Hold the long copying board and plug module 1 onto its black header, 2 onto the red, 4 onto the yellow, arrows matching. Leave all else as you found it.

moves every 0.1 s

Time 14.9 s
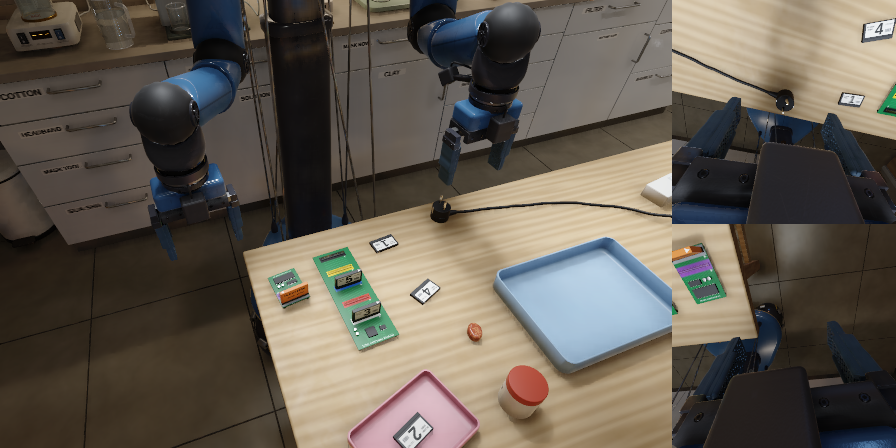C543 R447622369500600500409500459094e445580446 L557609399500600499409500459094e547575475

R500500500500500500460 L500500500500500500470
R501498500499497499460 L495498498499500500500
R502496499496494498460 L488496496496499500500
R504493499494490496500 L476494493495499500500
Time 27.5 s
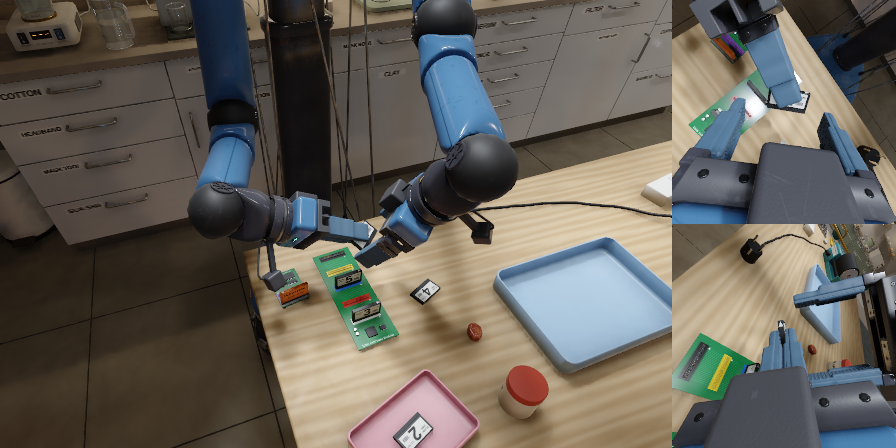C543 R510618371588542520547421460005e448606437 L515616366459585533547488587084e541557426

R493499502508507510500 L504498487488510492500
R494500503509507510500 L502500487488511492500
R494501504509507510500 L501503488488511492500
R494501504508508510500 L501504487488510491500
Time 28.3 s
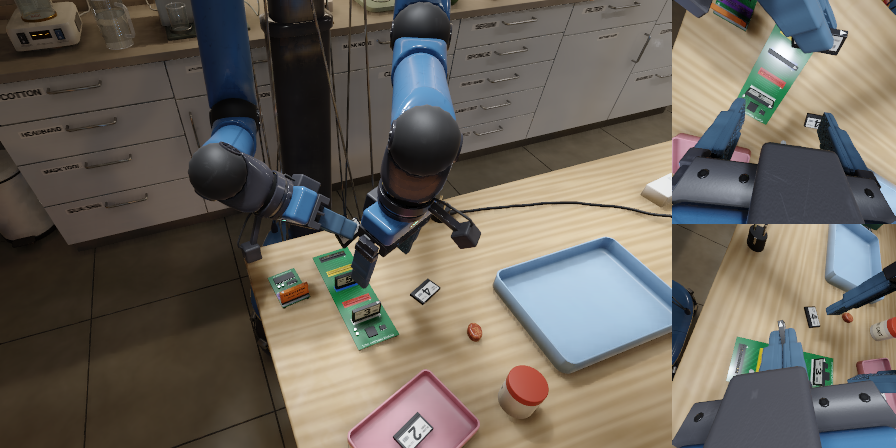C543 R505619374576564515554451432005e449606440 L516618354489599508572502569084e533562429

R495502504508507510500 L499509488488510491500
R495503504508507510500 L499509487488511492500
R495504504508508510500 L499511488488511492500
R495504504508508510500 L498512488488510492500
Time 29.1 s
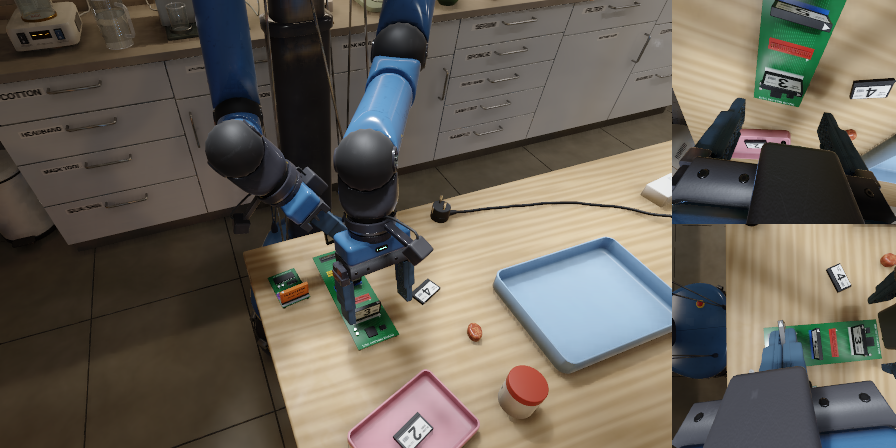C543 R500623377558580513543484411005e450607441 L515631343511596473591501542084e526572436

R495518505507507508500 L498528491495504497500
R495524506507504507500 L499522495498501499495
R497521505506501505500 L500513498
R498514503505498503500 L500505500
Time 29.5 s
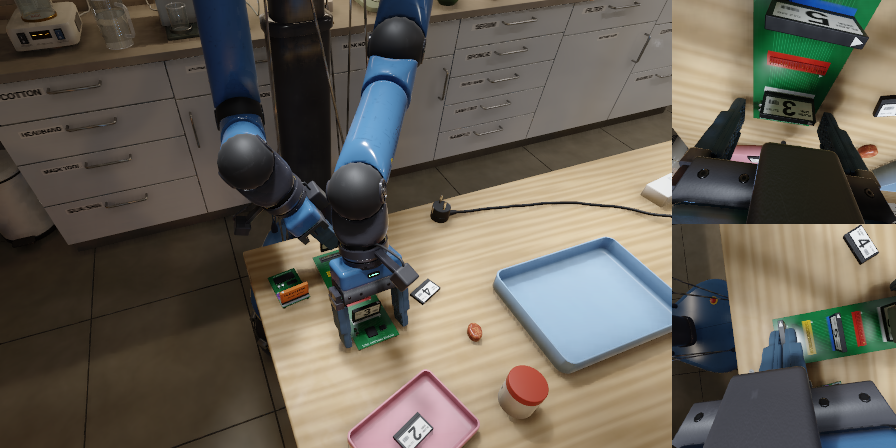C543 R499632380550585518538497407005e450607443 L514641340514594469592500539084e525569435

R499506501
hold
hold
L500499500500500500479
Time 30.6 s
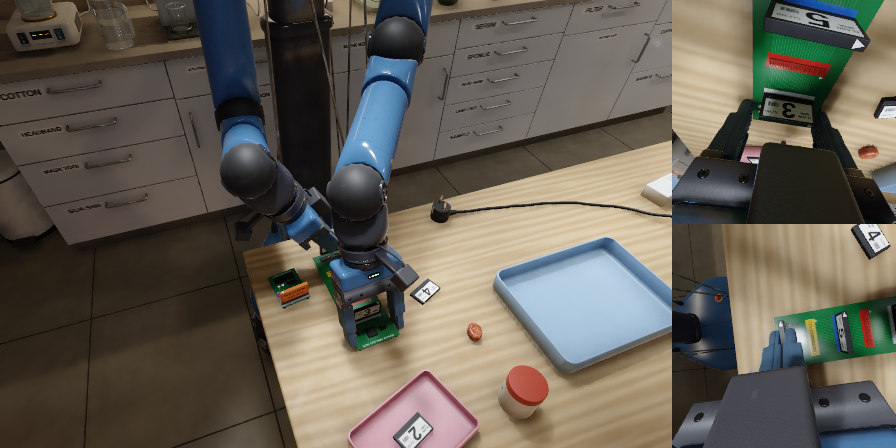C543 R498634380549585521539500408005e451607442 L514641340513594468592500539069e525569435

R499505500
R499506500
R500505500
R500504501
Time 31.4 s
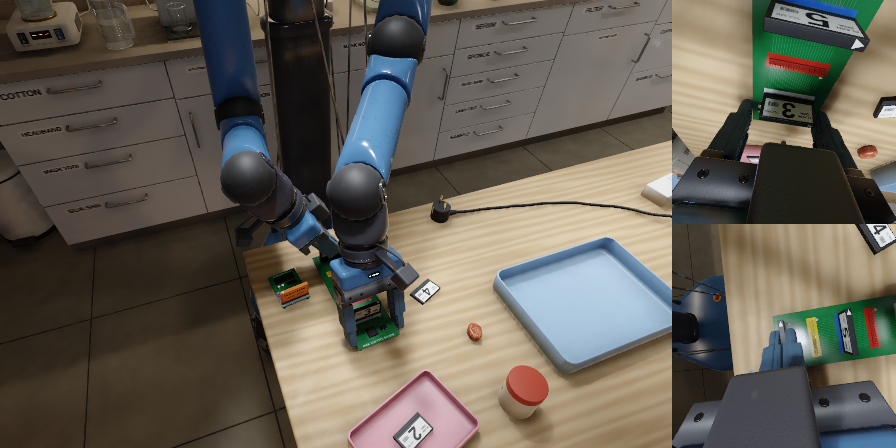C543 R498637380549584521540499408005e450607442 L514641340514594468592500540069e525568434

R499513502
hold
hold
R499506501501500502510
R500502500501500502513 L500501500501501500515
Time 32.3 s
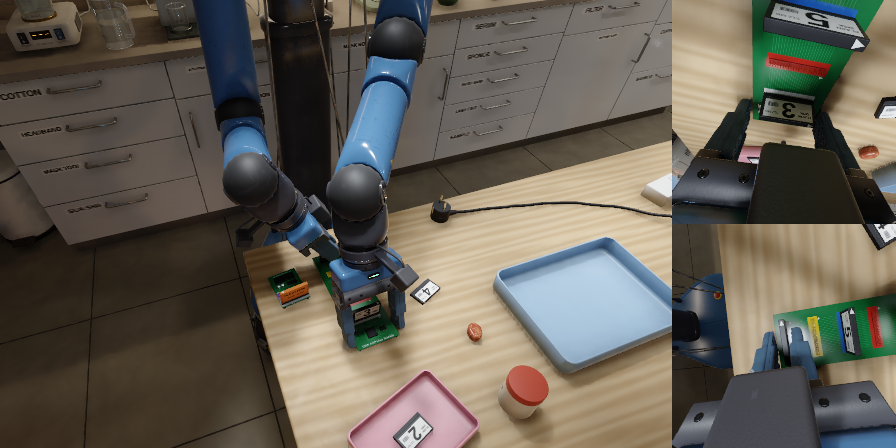C543 R498638380548585521540500408018e450607443 L514641340513594468592500539073e525569435

hold
R500497500 L500499500
R500488500 L500493500
R501480499499501499500 L500486500
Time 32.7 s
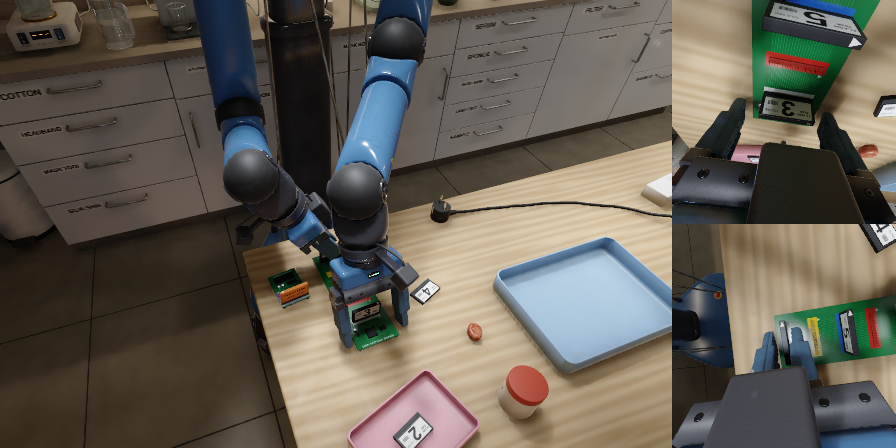C543 R498635380547585521540500408018e451607442 L514640340513594468592500539084e525570435

R502478496497503498500 L503481502
R503480491495505498540 L507477505501500502500
R508480479499510499540 L515477510502500506500
R513480467503514500540 L523479515504500511460
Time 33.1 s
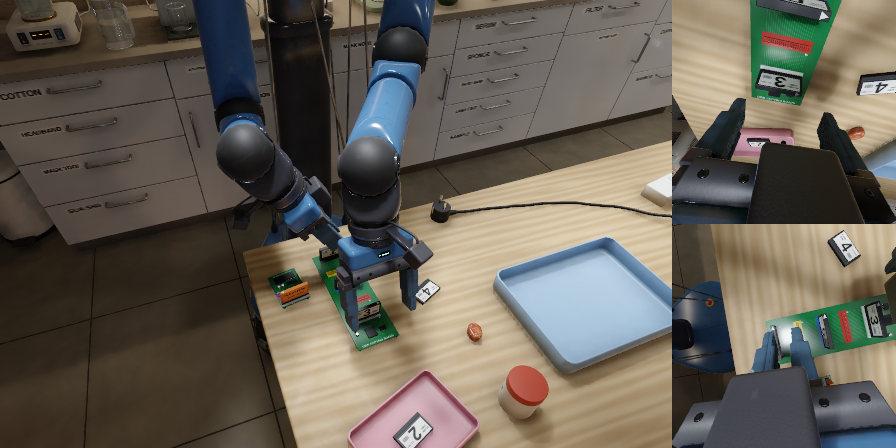C543 R499627377551585514534495406018e451606439 L516632342511594469592502539084e528575439

R515484461503516500540 L526485517505501513460
R516490461502517499540 L524490516505501513460
R515493462501517499528 L517494512504500511460
R514494462499517499500 L509497507503500508460
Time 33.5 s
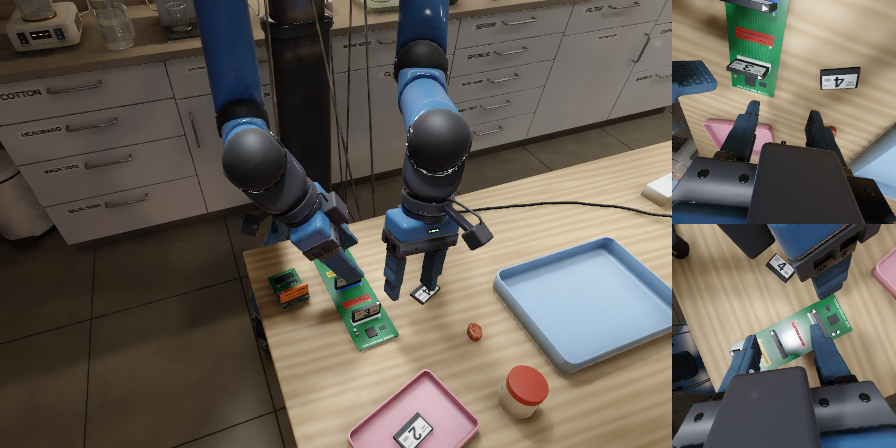C543 R506621360553584505510500400058e455601427 L527625349493596475591517539054e538581442

R513495461499517499500 L503498504502500504471
R513497461499517499500
R513499461499517499500 L500500500
R514500462499517498500
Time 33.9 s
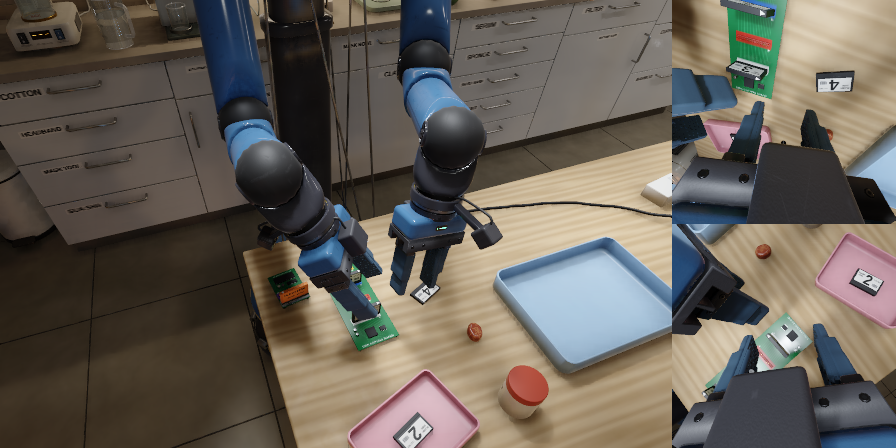C543 R513619340554584489481499402065e459597419 L528625350488597477590521539042e539581442

R514501462499518498500
R513502462499518499500
R513503462499517499500
R512504463499517499500
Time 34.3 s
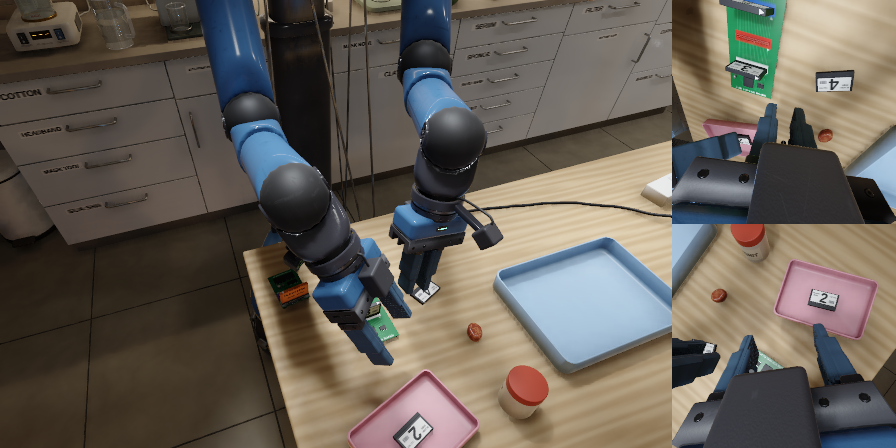C543 R519620323551582475456499410065e463591411 L528625350488597477590521539018e539581442

R511506464499518499500
R511509465499518499500
R511512467499517499500
R509514471499516499500
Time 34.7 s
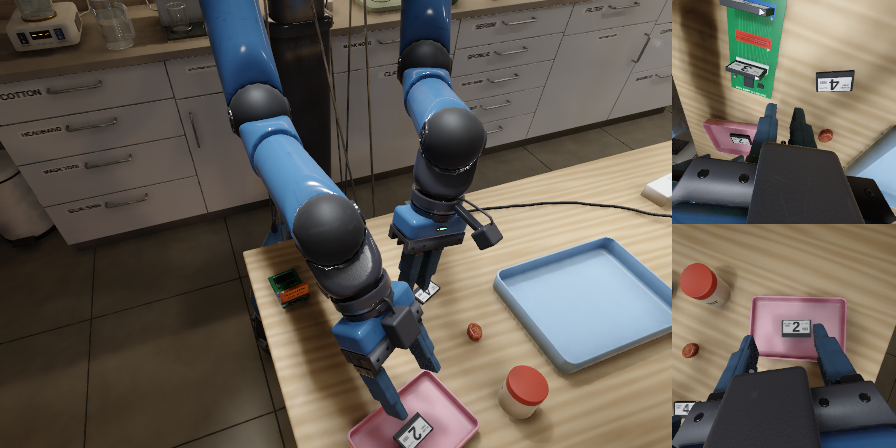C543 R524623309545582463436500423065e469583404 L528625350488597477590521539018e539581442

R506516479499512499500
R504516488499507500500
R501511495499504500500
hold
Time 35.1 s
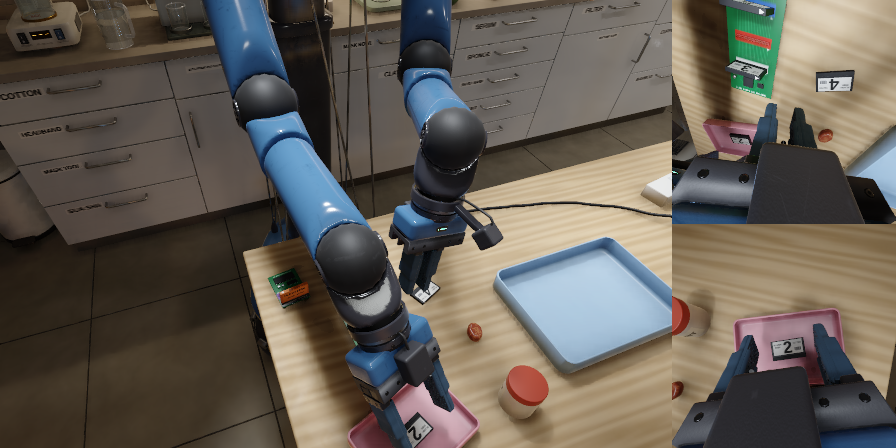C543 R527630301539581456425500434065e472578401 L528625350488597477590521539018e539581442

R499500501500500500500
hold
R500502500
R500512501
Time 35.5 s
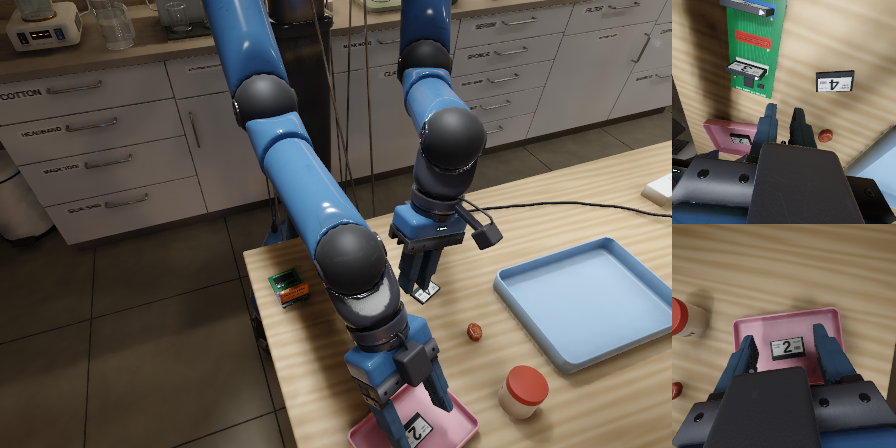C543 R526631301539581456425500434065e472578401 L528625350488597477590521539018e539581442

R500520502
R500520501
R500515500500500500496
R500508500
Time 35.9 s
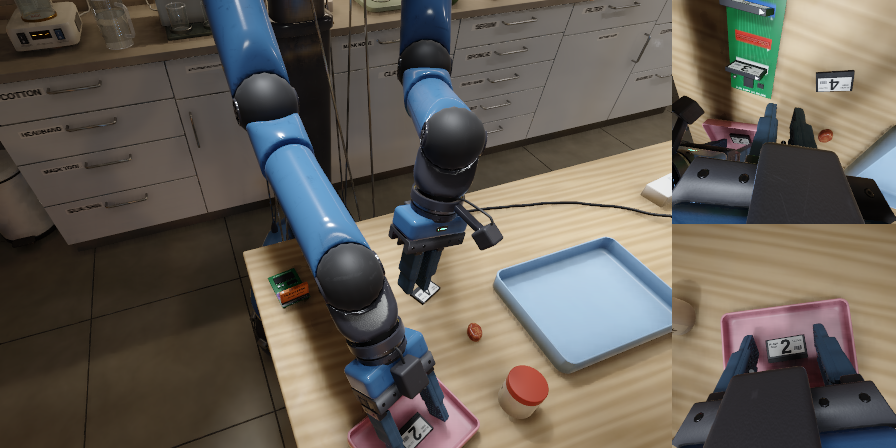C543 R526638302539581456425500434065e472577400 L528625350488597477590521539018e539581442

R500503500
hold
hold
R500500501500500500476
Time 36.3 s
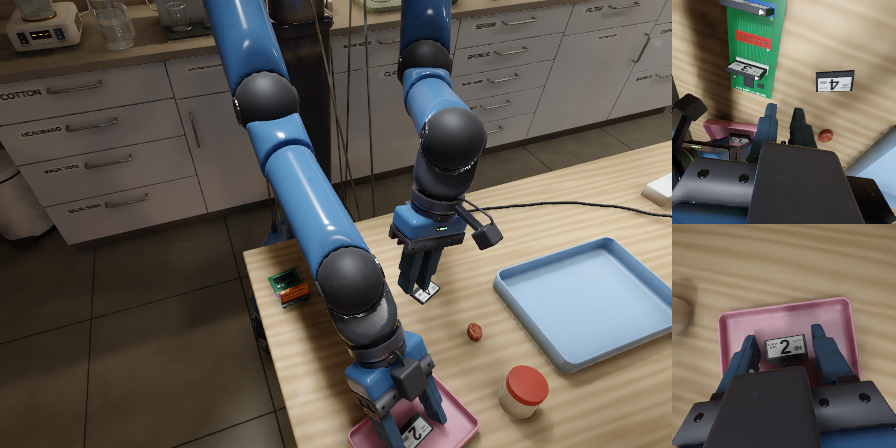C543 R526640301539581456425500434061e473577400 L528625350488597477590521539018e539581442

hold
hold
hold
R500498500 L500499500500500501500
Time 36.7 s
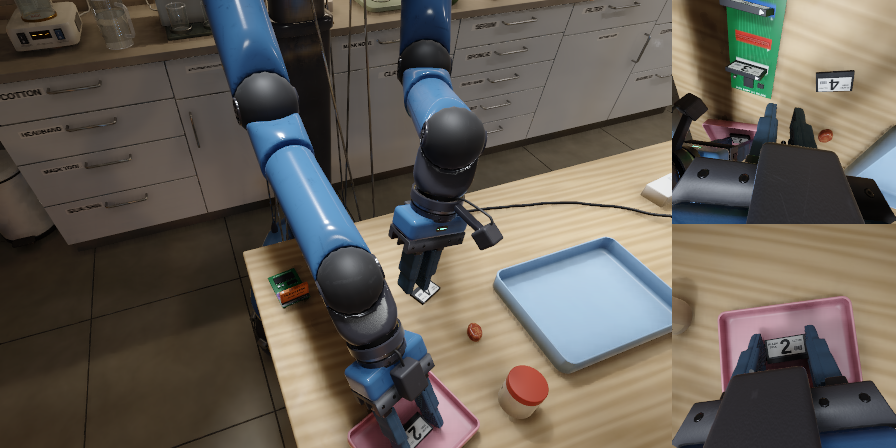C543 R526640302539581456425500434047e473577400 L528625350488596477590521539018e539581442

R499493501 L499495500501500503500
R499487504500499500500 L499490501502500505500
R497481511501495496500 L498487502503501508500
R496478518502490491500 L497487502503501510500
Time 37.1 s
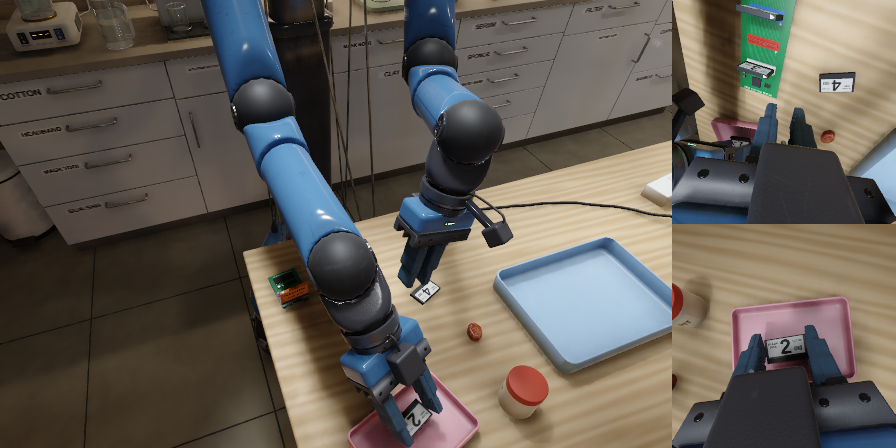C543 R525633305544580459428504430047e470581402 L527621350478596480587528540018e541580441

R495480521503488489500 L496489503503500510500
R495484523503487488500 L496491503504500510500
R495487524503486488500 L496492502504501510500
R494489524503486488500 L497493502503501510500
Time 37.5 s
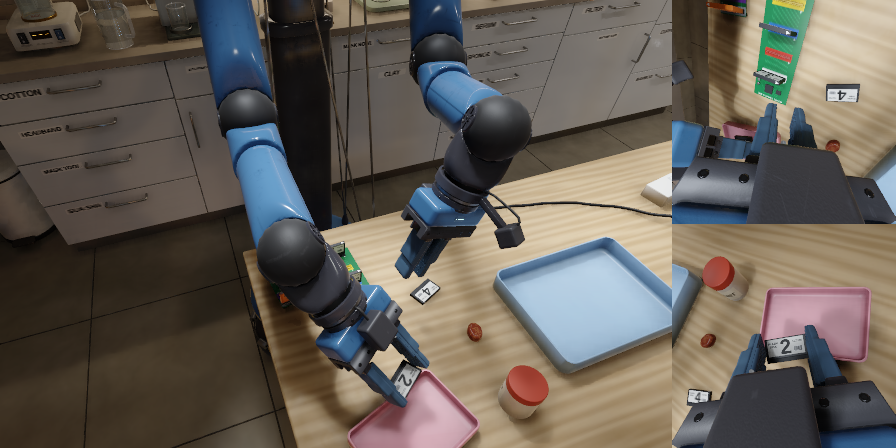C543 R523627314562573471443516420047e463587407 L526617351466593485583538541018e544577439

R494490524503486488500 L496494503503500511500
R494490525503486488500 L496494503504500511500
R494491525503486488500 L496494502504500510500
R493492525503486488500 L495495502503501510500
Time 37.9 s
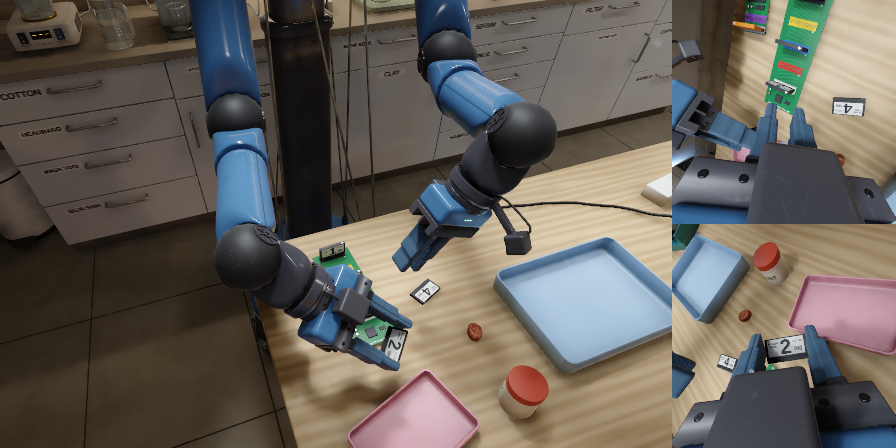C543 R520623326580560491467529410047e457590409 L524614352450586490575549543018e548575437

R493493525503486488500 L495496502503501510500
R493493525503486488500 L495496502504500510500
R492493525503486489500 L495497503504500510500
R492493525503487489500 L495498503503500510500
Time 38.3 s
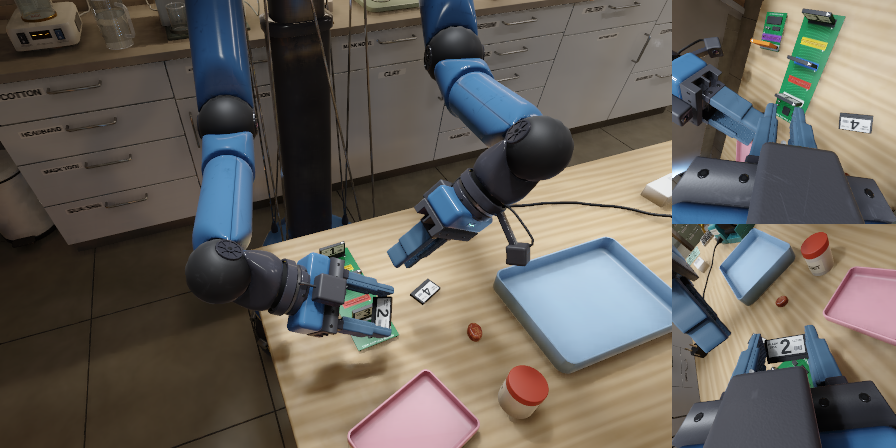C543 R517620335588547508489536407047e453591410 L522613353438579494569557545018e550573436

R491493525503487488500 L494498502503500511500
R491494526503486488500 L493499502503501511500
R491495526503486489500 L492500502503501510500
R491495525503487489500 L491501502504500510500
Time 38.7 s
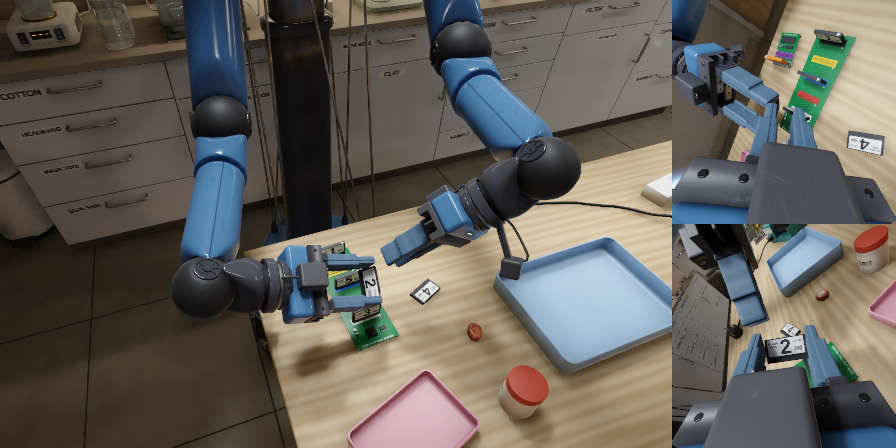C543 R513617348591528530518540410047e451591409 L518613354425566499558566548018e552571434

R492496521502489491500 L492502502503500508500
R494497515502492494500 L494502501502500505500
R497498508501496497500 L496501501501500503500
R499499502500499499500
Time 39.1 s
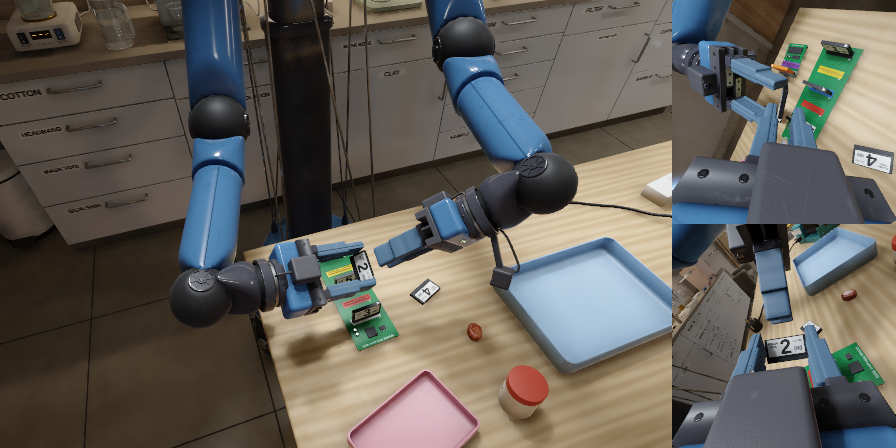C543 R510616353590520540529540413047e450591409 L516614354421561501553569550018e553568433

L500500501
R500500500
L499501500
L493505499500500501500
L486508499
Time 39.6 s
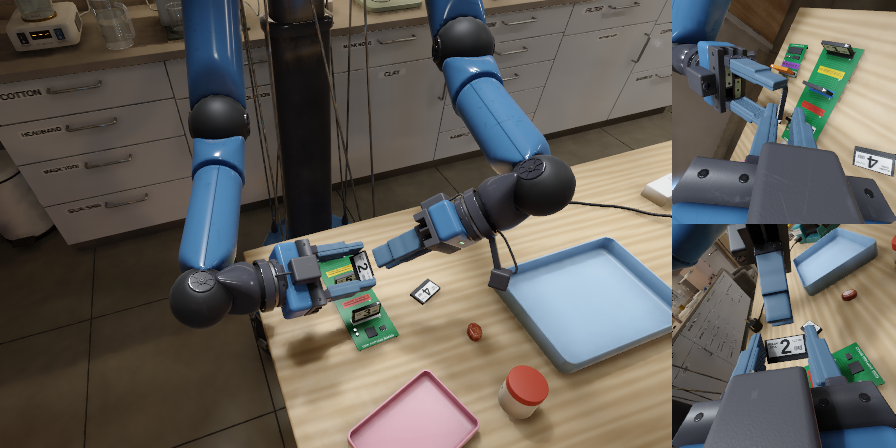C543 R510616353590520540529540413047e450591408 L515615354420560501552569550018e552568432

L485509499
L487508500499500500496
L492506500
L495503501
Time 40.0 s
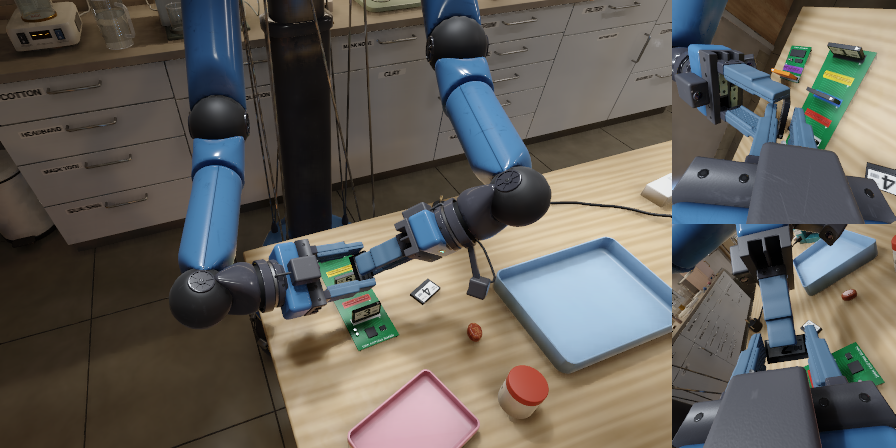C543 R510616353590520540529540413047e450591408 L509619354420560500552569549018e550568432

L498500500
hold
L500500500
L500500500500500500486
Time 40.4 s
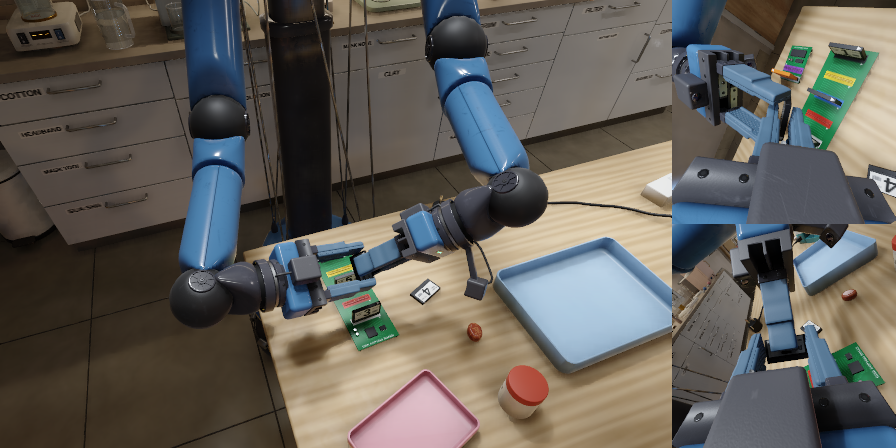C543 R510616353590520540529540413047e450591408 L509619354420560500552570549014e549568432

hold
hold
hold
R500500501500500500511
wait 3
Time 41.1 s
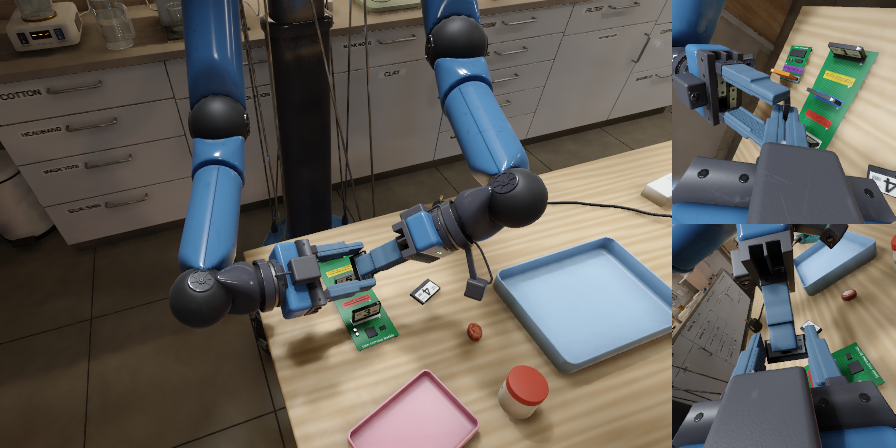C543 R510616353590520539529540413047e450591409 L509619354420560500552569549005e549567432

hold
hold
R499499500500500500526
R492498499500501500500 L502498501501499500500
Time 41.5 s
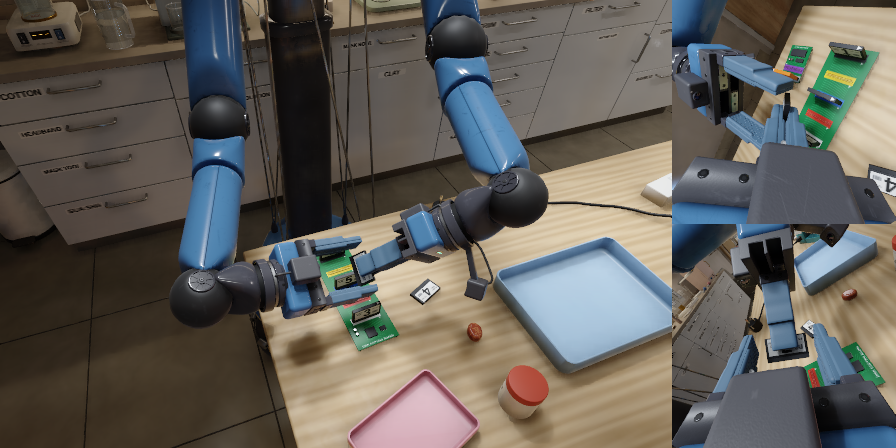C543 R510616353590520540529540413065e450591409 L509619354420560500552570549005e549567432

R485497498499503501500 L503496501502496499500
R486499501498509504500 L503497500504492495500
R490501504498514506500 L501499500506488493500
R493502506498516506500 L500499500507486492500
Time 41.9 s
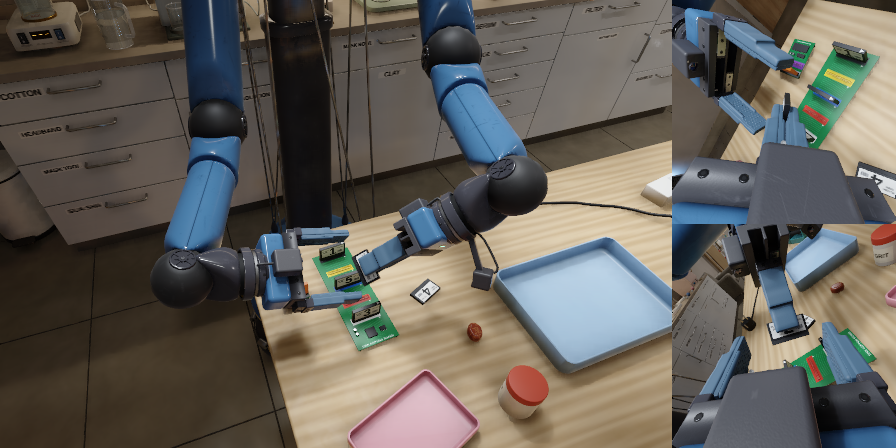C543 R505616353593526527516540409084e447597417 L510618353424565495550563560005e549574436

R495502507497516506500 L500499500507485492500
R496503507497516507500 L500500499507485492500
R497503507497516506500 L500501499507486491500
R497504507497516506500 L500502499507486491500
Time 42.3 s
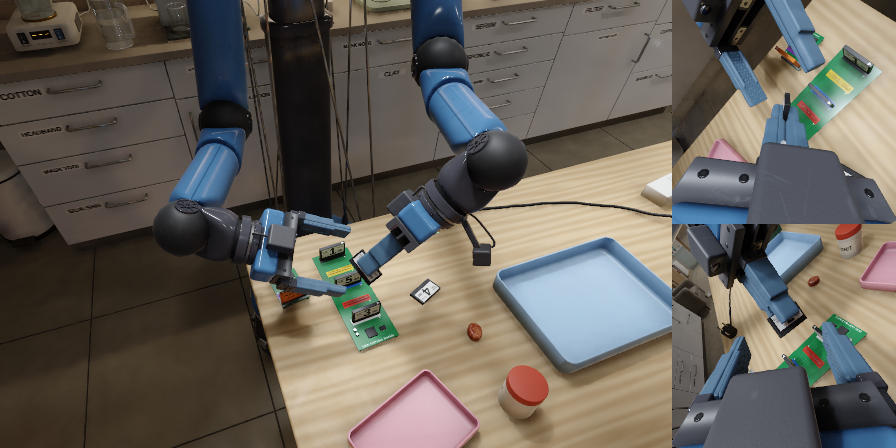C543 R503617356593536503489535407084e446605434 L510618353435575487542550576005e545580441

R497505507498516506500 L500501499507485492500
R498504508498516506500 L499501500507485492500
R498504509497516507500 L500501500507486492500
R498505509497517507500 L500502500507486491500
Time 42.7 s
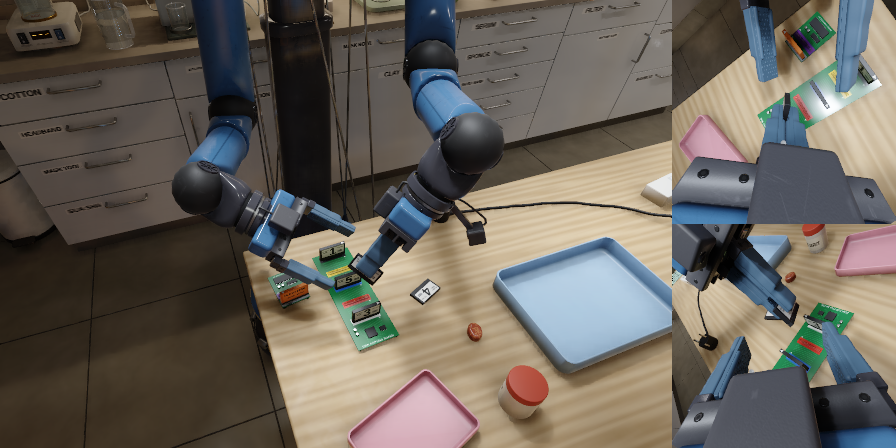C543 R502620360587545478463529412084e446609451 L510619353448584482528536589005e542581442

R498506508497517506500 L500502501507486491500
R498506509497516506500 L499502501507486492500
R498506509497516507500 L499502500507485492500
R498506509497516507500 L499503501507485491500
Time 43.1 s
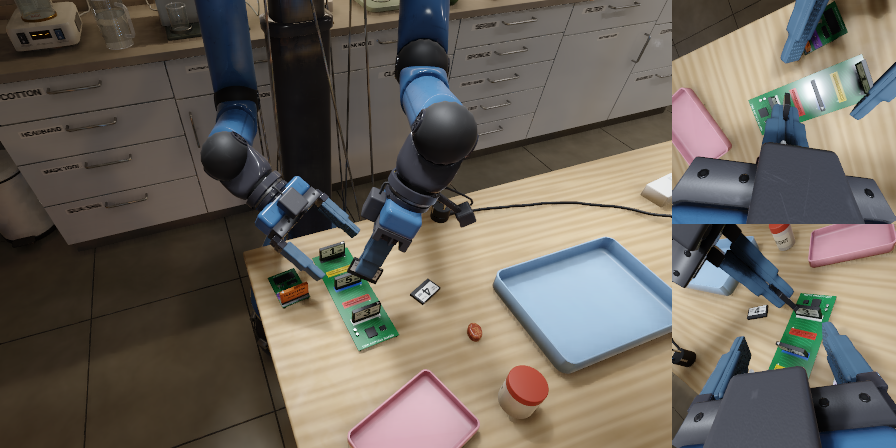C543 R501622363575551458442522422084e444610466 L510620353461591482514525596005e538581442

R498507510498516506500 L500504502508486491500
R498509510498516506500 L499504502508486492500
R498509510497516507500 L499503501507486492500
R498510511497516507500 L499504501507486492500
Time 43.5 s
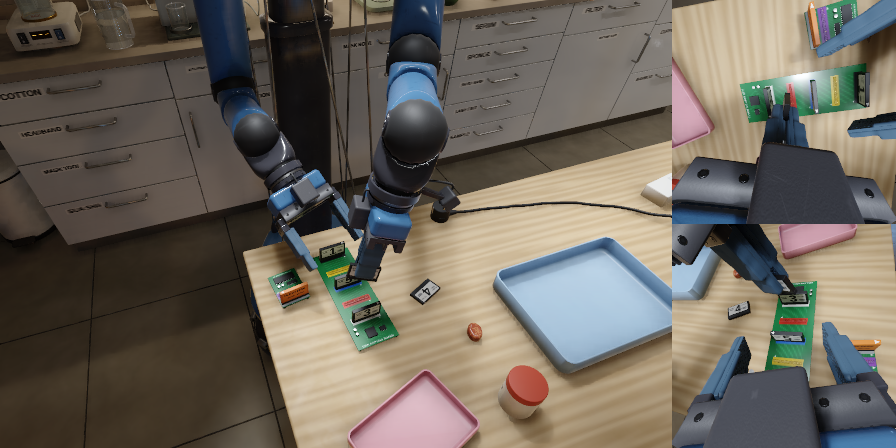C543 R500626367557556440422512438084e440609477 L509621354477596487494512599005e533577439

R498512511497516506500 L499505502507485491500
R499518511497515506500 L499506502507485491500
R500523511498512505500 L498508502507486492500
R501523507499507503500 L498514502506487493500
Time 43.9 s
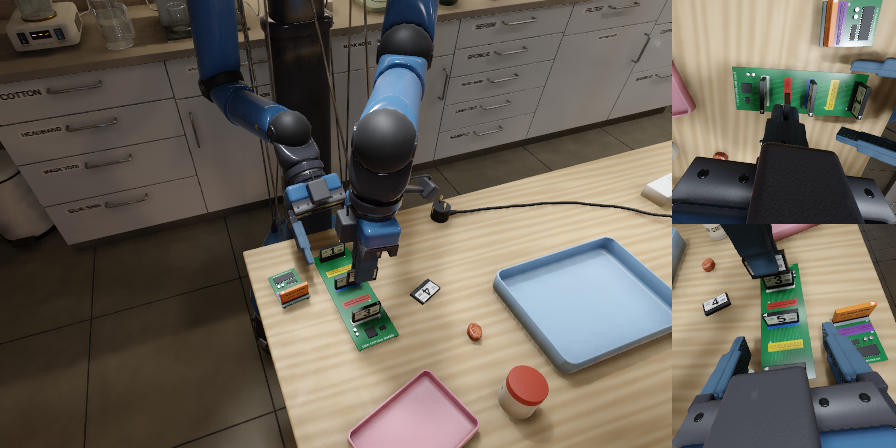C543 R499634373534557426409501459084e433607481 L509625355494600495470502595005e528571435

R502520502500502501495 L497519502505489494500
R501513500500500500500 L498520501503494496500
R500505500 L499517501
R500501500 L499510501
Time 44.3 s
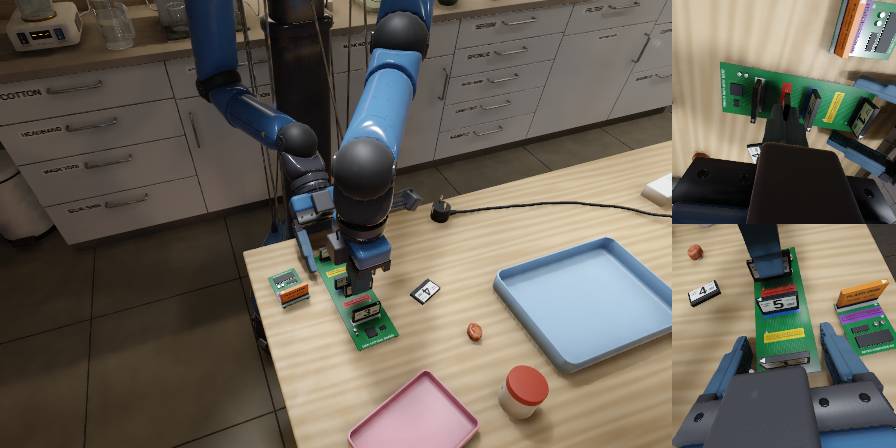C543 R500640373532557425408500461079e432607481 L508633355500600500461500592005e526566433

hold
hold
R500500500500500500479
hold
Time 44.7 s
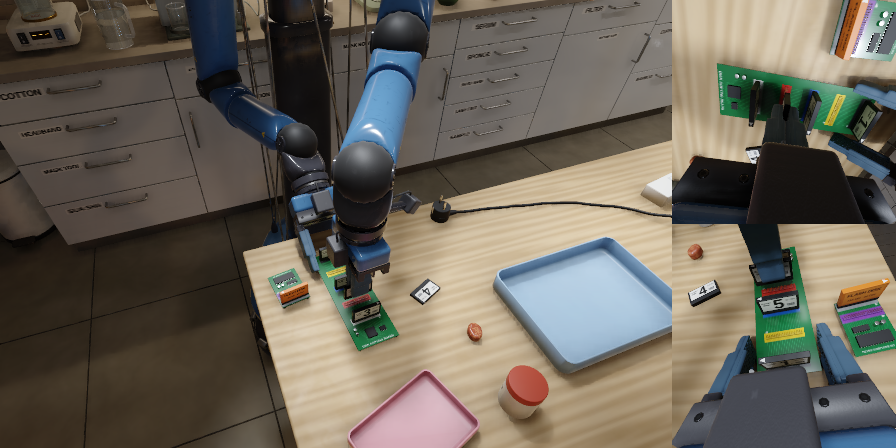C543 R500640373532557425408500461070e432607481 L508634355500600500461500592005e526566433

hold
hold
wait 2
L500503499
L499505499
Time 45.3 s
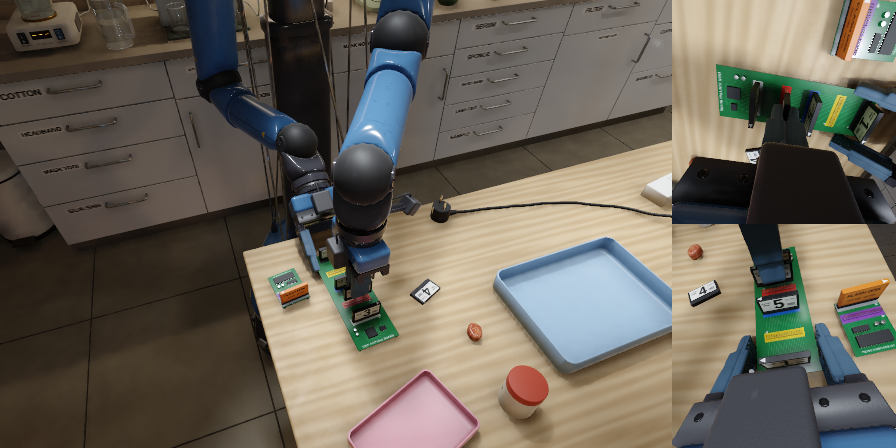C543 R500640373532557425408500461069e432607481 L508635355500600500461500592005e526566432

L499505499500499500500
L499505500
L500505500500500500500
L501506501
